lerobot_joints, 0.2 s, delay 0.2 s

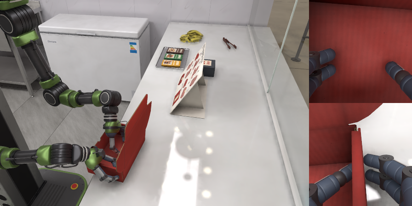R joints -8 -5 105 38 -50 74, 603 -119 835, 77 -8 -63, -11 -99 0, 7, tips 0 -11 142, 12 12 145, -12 13 145. L joints -13 11 97 36 -88 96, 568 53 822, 28 1 -96, -11 -99 -4, 65, tips 0 42 145, 12 -41 146, -12 -40 147. Torso joints 586. Base. Camera 906 -690 1661, -19 78 -60, 98 22 -1
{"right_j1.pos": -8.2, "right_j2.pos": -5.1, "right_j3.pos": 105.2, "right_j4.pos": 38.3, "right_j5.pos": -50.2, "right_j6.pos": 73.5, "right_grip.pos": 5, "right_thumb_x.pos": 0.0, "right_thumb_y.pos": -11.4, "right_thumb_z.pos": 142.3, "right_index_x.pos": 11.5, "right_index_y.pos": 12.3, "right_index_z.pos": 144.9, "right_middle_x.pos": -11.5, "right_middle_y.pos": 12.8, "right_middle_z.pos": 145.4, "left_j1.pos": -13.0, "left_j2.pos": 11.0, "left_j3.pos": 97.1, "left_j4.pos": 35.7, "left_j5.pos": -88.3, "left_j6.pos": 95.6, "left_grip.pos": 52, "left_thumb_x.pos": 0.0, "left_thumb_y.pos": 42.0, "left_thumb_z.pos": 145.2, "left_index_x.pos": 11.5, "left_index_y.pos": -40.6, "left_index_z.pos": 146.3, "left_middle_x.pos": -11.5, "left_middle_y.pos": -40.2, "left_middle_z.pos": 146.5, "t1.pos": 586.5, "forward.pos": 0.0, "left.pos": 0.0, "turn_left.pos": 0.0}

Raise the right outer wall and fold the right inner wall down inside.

{"right_j1.pos": -8.2, "right_j2.pos": -5.6, "right_j3.pos": 103.9, "right_j4.pos": 39.1, "right_j5.pos": -47.9, "right_j6.pos": 71.4, "right_grip.pos": 0, "right_thumb_x.pos": 0.0, "right_thumb_y.pos": -9.5, "right_thumb_z.pos": 142.4, "right_index_x.pos": 11.5, "right_index_y.pos": 10.4, "right_index_z.pos": 144.8, "right_middle_x.pos": -11.5, "right_middle_y.pos": 10.5, "right_middle_z.pos": 144.4, "left_j1.pos": -13.1, "left_j2.pos": 11.4, "left_j3.pos": 98.1, "left_j4.pos": 35.2, "left_j5.pos": -89.8, "left_j6.pos": 96.9, "left_grip.pos": 55, "left_thumb_x.pos": 0.0, "left_thumb_y.pos": 45.1, "left_thumb_z.pos": 146.0, "left_index_x.pos": 11.5, "left_index_y.pos": -42.8, "left_index_z.pos": 146.4, "left_middle_x.pos": -11.5, "left_middle_y.pos": -45.2, "left_middle_z.pos": 147.5, "t1.pos": 584.9, "forward.pos": -0.1, "left.pos": 0.0, "turn_left.pos": 0.0}
